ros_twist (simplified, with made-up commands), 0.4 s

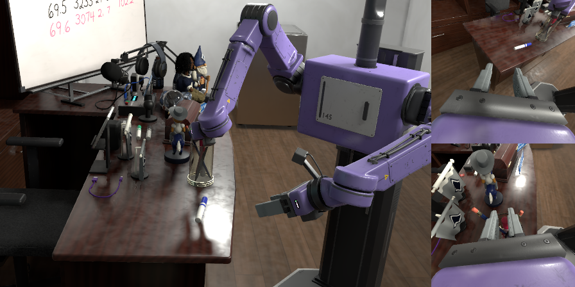R 399 -341 149, -49 -69 -53, -85 52 10, 23. L 661 117 183, 3 -85 -53, -100 -4 0, 46. Camera 1464 653 690, -70 -61 -36, -67 74 5

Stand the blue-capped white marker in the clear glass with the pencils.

right_twist: {linear: {x: 0.022, y: 0.001, z: 0.141}, angular: {x: 0.10, y: -0.11, z: -0.07}}
right_gripper: {position: 0.023}
left_twist: {linear: {x: 0.000, y: 0.000, z: 0.000}, angular: {x: 0.00, y: 0.00, z: 0.00}}
left_gripper: {position: 0.046}
